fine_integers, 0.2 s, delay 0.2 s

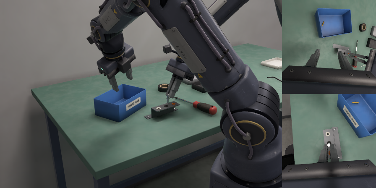R 473 -6 87, 11 44 -89, 97 -25 0, 7. L 514 181 175, 26 -39 -88, -4 -92 40, 52. Camera -208 749 510, 69 -62 -38, -68 -74 -3
47342,-565,8674,-22119,-17190,-5380,659,51366,18081,17506,27061,188,3753,5238

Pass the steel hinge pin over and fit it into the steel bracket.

47268,-480,8268,-22111,-17201,-5330,23,50689,20611,18103,28403,583,4336,5238
